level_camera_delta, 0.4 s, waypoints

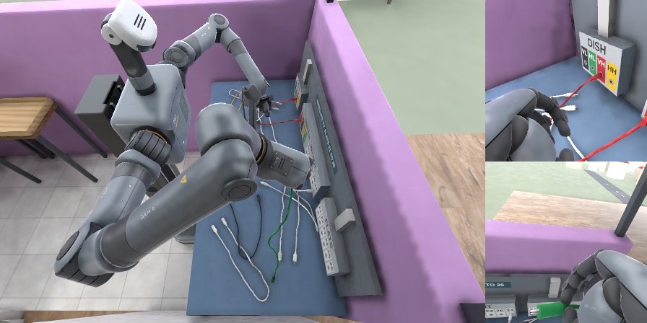R 84 421 249, 11 90 41, 91 8 -41, 0, tips 14 37 107, 24 52 110, 6 45 63, -14 43 56. L 105 847 833, 39 91 -13, -11 -9 -99, 6, tips 18 -31 107, 25 -62 109, 6 -44 75, -13 -40 67. Base. Camera 984, -3 85 53, 100 4 0

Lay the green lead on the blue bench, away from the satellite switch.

R502501500t504508497i499493496m500500500r500500501 L501500500500500500499t500500500i500500500m500500500r500500500 B464500500
